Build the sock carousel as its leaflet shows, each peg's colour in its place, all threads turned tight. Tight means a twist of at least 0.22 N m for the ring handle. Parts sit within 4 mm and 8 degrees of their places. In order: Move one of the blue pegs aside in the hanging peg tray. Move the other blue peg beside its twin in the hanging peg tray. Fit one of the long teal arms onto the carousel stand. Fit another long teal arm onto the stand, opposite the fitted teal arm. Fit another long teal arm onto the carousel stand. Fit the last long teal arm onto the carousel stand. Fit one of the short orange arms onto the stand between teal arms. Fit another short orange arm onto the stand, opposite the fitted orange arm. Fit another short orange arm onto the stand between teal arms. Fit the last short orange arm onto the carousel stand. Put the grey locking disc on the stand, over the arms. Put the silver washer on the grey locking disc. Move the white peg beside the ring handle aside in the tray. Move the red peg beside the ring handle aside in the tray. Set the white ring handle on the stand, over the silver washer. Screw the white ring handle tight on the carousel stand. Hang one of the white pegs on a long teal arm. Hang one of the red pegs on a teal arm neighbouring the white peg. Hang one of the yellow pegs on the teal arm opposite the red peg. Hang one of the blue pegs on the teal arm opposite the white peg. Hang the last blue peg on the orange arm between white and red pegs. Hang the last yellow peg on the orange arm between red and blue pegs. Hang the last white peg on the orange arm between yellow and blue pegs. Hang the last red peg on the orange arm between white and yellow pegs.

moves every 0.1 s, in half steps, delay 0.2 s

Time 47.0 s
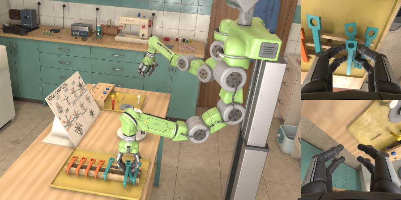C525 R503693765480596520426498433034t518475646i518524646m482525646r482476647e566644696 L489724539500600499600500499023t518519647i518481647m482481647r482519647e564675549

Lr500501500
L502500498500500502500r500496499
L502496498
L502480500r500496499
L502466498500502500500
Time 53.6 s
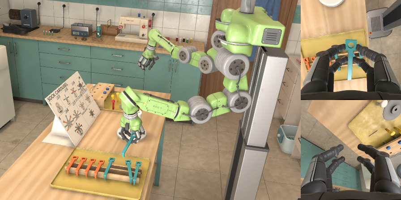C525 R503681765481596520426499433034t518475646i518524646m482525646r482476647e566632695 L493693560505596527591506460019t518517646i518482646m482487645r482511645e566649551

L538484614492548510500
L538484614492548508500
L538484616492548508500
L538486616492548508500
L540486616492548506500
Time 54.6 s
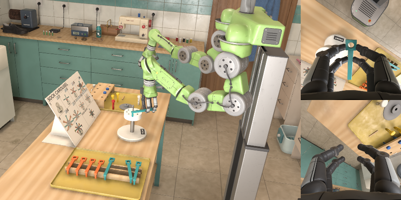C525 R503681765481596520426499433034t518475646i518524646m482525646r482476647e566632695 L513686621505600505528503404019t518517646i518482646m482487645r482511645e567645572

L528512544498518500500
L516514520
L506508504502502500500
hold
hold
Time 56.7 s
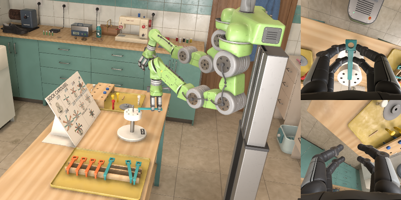C525 R503681765481596520426498433034t518475646i518524646m482525646r482476647e566632695 L520695635505600502509501400019t519517645i518482646m482488645r482511645e568647578

L502508498
L502516498
L502520498
L502518498
L502510498
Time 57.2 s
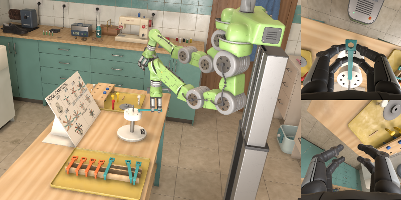C525 R503681765481596520426498433034t518475646i518524646m482525646r482476647e566632695 L520698635505600501509501400019t519517645i518482646m482488645r482511645e568648577

L502502496
L502500496
hold
Lt500475488i500537479m500531483r500471484
Lt500491497i500514495m500511496r500489496
Lt500501500i500500501m500500501r500500501
Lt500501500i500499500m500499500r500501500
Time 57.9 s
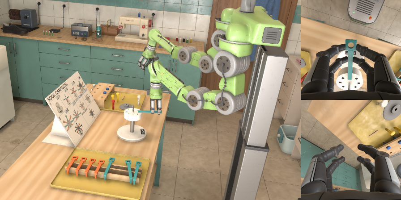C525 R503681765481596520426498433034t518475646i518524646m482525646r482476647e566632695 L520699635505600502509501400019t519517645i518482646m482487645r482511645e568649577

Lt500501499i500499499m500499499r500501499
Lt500501499i500499499m500498499r500501499
Lt500505500i500495500m500493500r500507500
Lt500508501i500494500m500488501r500513501
Lt500506501m500491501
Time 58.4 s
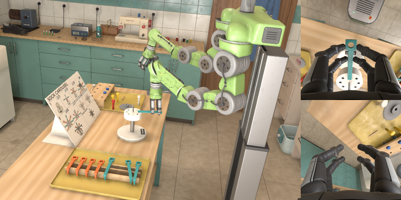C525 R503681765481596520426498433034t518475646i518524646m482525646r482476647e566632695 L520699635505600502509501400026t519520645i518479647m482484645r482514645e568649577

Lt500502501i500498500r500507501
L502494498
L502470498
L502448498
L502458498
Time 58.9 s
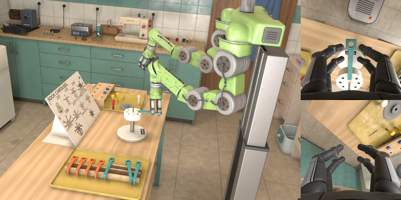C525 R503681765481596520426498433034t518475646i518524646m482525646r482476647e566632695 L520698635505600502509501400037t519526647i518474647m482475646r482526646e568648577

hold
L502498496
hold
L502498498
hold
L498498492500496500500t500494500i500505500m500505500r500495500
L492498478500492500500
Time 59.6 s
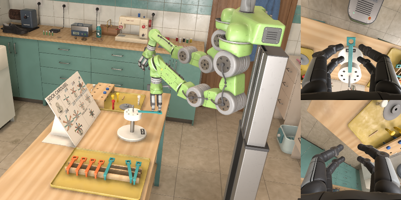C525 R503681765481596520426498433034t518475646i518524646m482525646r482476647e566632695 L520692635505600502509501400036t519526647i518474647m482475646r482526646e567645578

L480500456500484500500t500494500i500505500
L468502432498474502500t500496499i500505499m500504499r500496499
L458508414498466502500t500488495i500518494m500517494r500483494
L456516402498462502500t500497499i500504499m500503499r500497499
L456524400498460500500t500503501i500498501m500498501r500502501e498518466
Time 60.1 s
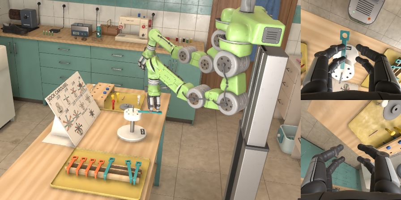C525 R503681765480596519426498433034t518475646i518524646m482525646r482476647e566632695 L515692625504600502524501403022t519518646i518481646m482480646r482520646e568646571

L454532400496458500500i500492503r500507503e496520470
Re498500502 L452534402496458502500m500496502r500504502e494522474
L452534404496458502500m500498501
L450534404496458502500
L448534404498460502500
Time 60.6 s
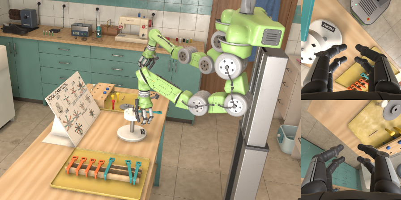C525 R503681765481596519426498433034t518475646i518524646m482525646r482476647e566633696 L502700599504600502558499419022t519519646i518482646m482482646r482519646e567651563

L446534406498460504500
L442532406498460504500
L440532408498462502500
L440530408498464502500
L442530408496466504500
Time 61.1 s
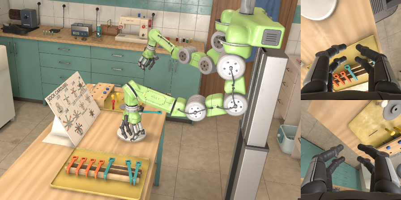C525 R503681765480596520426498433034t518475646i518524646m482525646r482476647e566633696 L487709575503600501584498446022t519519646i518481646m482481646r482519647e559653558

L444528406496466504500
L448526406498468504500
L452522410498470504500
L464518426498476504500
L474512446500484504500
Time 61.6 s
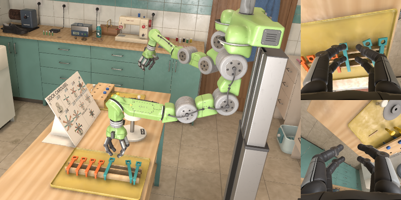C525 R503681765480596520426498433034t518475646i518524646m482525646r482476647e566633696 L472717551502600500597498474022t519519646i518481646m482481646r482519647e547652551

L486506468500490502500
hold
L502500498498500502500
hold
L502498500
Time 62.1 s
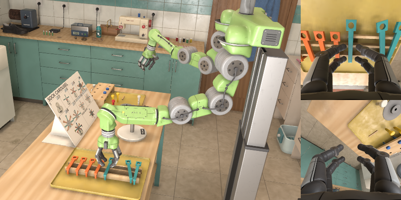C525 R503681765481596520426499433034t518475646i518524646m482525646r482476647e566633696 L466719541501600500599499485022t519519646i518481646m482481646r482519647e543651548

hold
hold
L500498498
hold
hold
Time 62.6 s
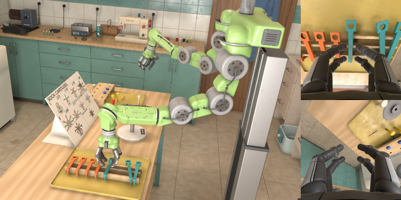C525 R503681765481596520426499433034t518475646i518524646m482525646r482476647e566633696 L466719541500600500599500485022t519519646i518481646m482481646r482519647e543651548

hold
L502514498
L500528498
L502536498
L502532498
L502520498
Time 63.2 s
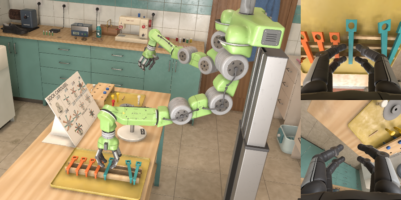C525 R503681765481596520426498433034t518475646i518524646m482525646r482476647e566633696 L466723541500600500599500485022t519519646i518481646m482481646r482519647e542652548

hold
hold
hold
hold
hold
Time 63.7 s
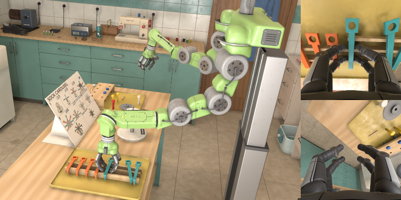C525 R503681765481596520426498433034t518475646i518524646m482525646r482476647e566633696 L466727541500600500599500485022t519519646i518481646m482481646r482519647e542653548

L504500498
hold
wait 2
Lt500496500i500505500m500505500r500495500
hold
Lt500496500i500505500m500505500r500495500
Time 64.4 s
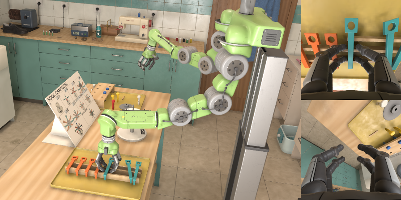C525 R503681765481596520426498433034t518475646i518524646m482525646r482476647e566633696 L466727541500600500599500485021t519518646i518482647m482482647r482518647e543653548

Lt500496500i500505500m500505500r500495500
Lt500496500i500505500m500505500r500495500
Lt499500500i500501500m500501500r500498500
Lt500488494i500518491m500518491r500482491
Lt500477487i500534479m500534479r500466479
Lt500469481i500542469m500543469r500457468
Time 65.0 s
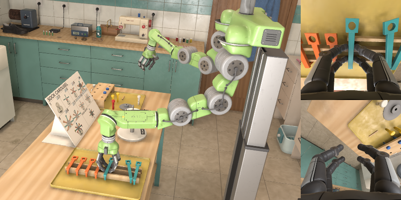C525 R503681765481596520426498433034t518475646i518524646m482525646r482476647e566633696 L466727541500600500599500485012t518514647i518487647m482486647r482514647e543653548

Lr500458470
L502486500
L502464500i500541471
L502448498
Re498496502 L502442498e498488500
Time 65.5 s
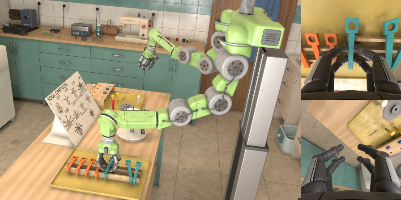C525 R503681765481596520426499433034t518475646i518524646m482525646r482476647e566633696 L466725541500600500599500485007t518512645i518489645m482488646r482511646e543652548

L502454498
L502476498
hold
hold
hold
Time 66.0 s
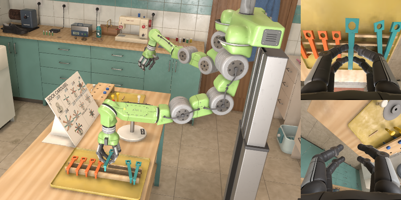C525 R503681765481596520426498433034t518475646i518524646m482525646r482476647e566632696 L466715541500600500599500485007t518512645i518489646m482488646r482511646e544650548

L502494512500490500500
L502488532500480500500
L502480558500464500500
L502472580500450500500
L502466596500440500500
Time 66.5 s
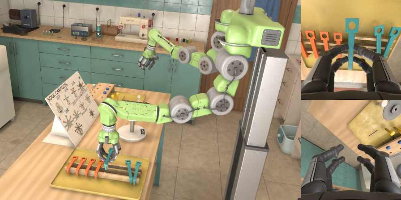C525 R503681765481596520426499433034t518475646i518524646m482525646r482476647e566632695 L466714545500600499600500495007t518512645i518489646m482488646r482511646e544649550

L502464604502436500500
L504462606502434500500
L504462604502434500500
L504462604500434500500e484466544
L504464604500436498500e480468546
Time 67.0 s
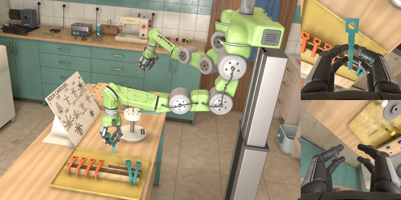C525 R503681765481596520426499433034t518475646i518524646m482525646r482476647e566632695 L467705572500600499587500549007t518512645i518489646m482488646r482511646e543641561

L502464606502436500500
L502466606502438500500
Re498498502 L502466606502440500500e478470552
L504466604500440500500
L508468606500442500500
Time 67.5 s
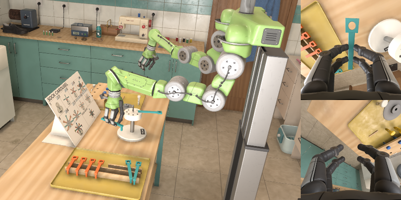C525 R503681765481596520426499433034t518475646i518524646m482525646r482476647e566632695 L467696601501600499546500589007t518512645i518489646m482488646r482511646e538632574

L508470602502446502500
L510480588502452502500
L510490570502462500500
L508498544500476500500
L506504520500488500500
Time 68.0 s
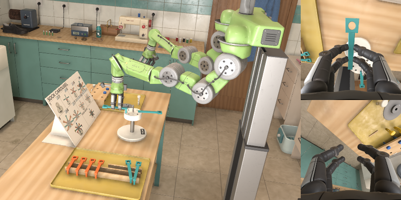C525 R503681766481596520426499433034t518475646i518524646m482525646r482476647e566632695 L468689627501600499499501600007t518512645i518489646m482488646r482511646e534622588

hold
L502500498502500502500
L502498496
hold
L502500496
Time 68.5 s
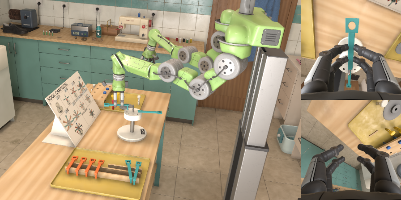C525 R503681765481596520426499433034t518475646i518524646m482525646r482476647e566632695 L469690632501600499491501600007t518512645i518489646m482488646r482511646e533621589

L500508494
Re496496502 L498516492500500502500e496520500
Re496494502 L500520492e498526500
L502520494t501472483r499459471
hold
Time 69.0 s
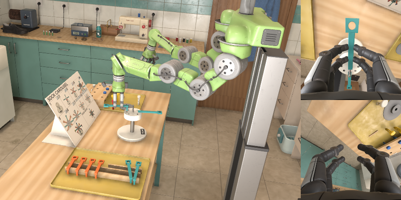C525 R503681766481596520426498433034t518475646i518524646m482525646r482476647e566631695 L468693631500600499491501600007t518512645i518489646m482488646r482511646e533625589

hold
L502498498
hold
L502500498
L502508496
L502516496
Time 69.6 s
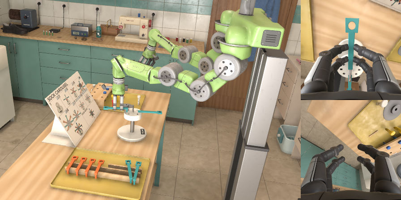C525 R503681765481596519426498433034t518475646i518524646m482525646r482476647e566631695 L468695631500600499491501600007t519512645i518489646m482488646r482511646e533625589

L502520496
L502518498
L502512498
hold
hold
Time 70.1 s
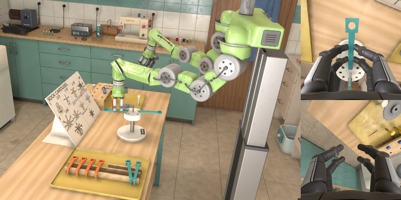C525 R503681765481596520426498433034t518475646i518524646m482525646r482476647e566631695 L468699631500600499491501600007t519512645i518489646m482488646r482511646e533627589

Lt500478489i500533480m500533480r500467481
Lt500492497i500513495m500513495r500488495
Lt500501500i500500501m500500501r500500501
Lt500501500i500499500m500499500r500501500
Lt500501499i500499499m500499499r500501499
Lt500501499i500498499m500499499r500501499
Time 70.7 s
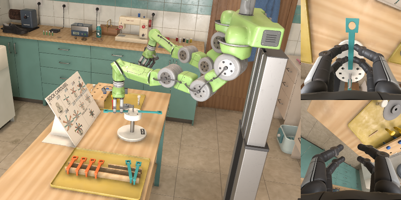C525 R503681765481596520426498433034t518475646i518524646m482525646r482476647e566631695 L468699631500600499491501600011t519514646i518487647m482487647r482513646e533627589

Lt500506500i500494500m500494500r500506500
Lt500511501i500488500m500488500r500512500
Lt500509501i500490500
Lm500494501r500506501
L502496496
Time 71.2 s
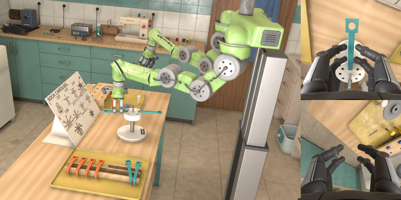C525 R503681765481596520426498433034t518475646i518524646m482525646r482476647e566631695 L468699631500600499491501600028t519522646i518479646m482479646r482521646e533627589

L502488496
L504476496e498498500
L504462490500502500500e502502496
Re496498502 L506454480500506500500e504506490
L508460454500518500500e510512476
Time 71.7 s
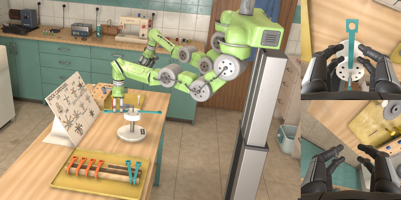C525 R503681765481596520426498433034t518475646i518524646m482525646r482476647e566632695 L468696631500600500491500600035t519525646i518475646m482475647r482525647e534628589

L514478428500528500500
L520500406500538498500
L526518390500546498500
L528532388498550498500
L530540388498552498500
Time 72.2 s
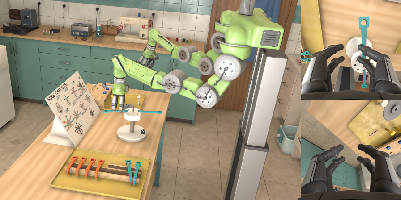C525 R503681765481596519426498433034t518475646i518524646m482525646r482476647e566631695 L471690615499600500515500599035t519525646i518475646m482475647r482525647e541635577

L532542392498554498500
L534544394500556498500
L534546394498558498500
L534550392498560498500
L532550394498562500500
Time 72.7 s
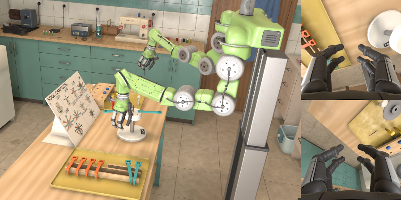C525 R503681765481596519426498433034t518475646i518524646m482525646r482476647e566631695 L479701587500600501560500580035t519525646i518475646m482475647r482525647e554648562

L530552398500564500500
L530552402500564500500
L528548412498560500500
L522536434498546500500
L514524456498530500500
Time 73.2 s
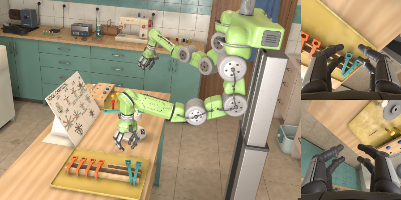C525 R503681765480596519426498433034t518475646i518524646m482525646r482476647e566631695 L486714560500600501594500535035t519525646i518475646m482475647r482525647e564658553

L506510478500516500500
L504502492
hold
hold
Re498490500 L502514498e496492500
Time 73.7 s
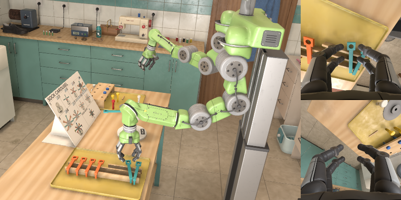C525 R503681765481596520426498433034t518475646i518524646m482525646r482476647e566631695 L489719552500600500599500516035t519525646i518475646m482475647r482525647e566660552

Re498488500 L502530496e496500500
L500536496
L502534498
L502518498
hold
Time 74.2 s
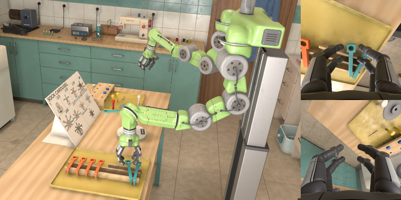C525 R503681765481596519426498433034t518475646i518524646m482525646r482476647e566630695 L489725552500600500599500516035t519525646i518475646m482475647r482525647e566661552

Lt499500500m500499500
hold
Lt500498500i500502500m500502500r500496499
Lt500493501i500507501m500508501r500491500
Lt500489501i500511501m500511501r500488500
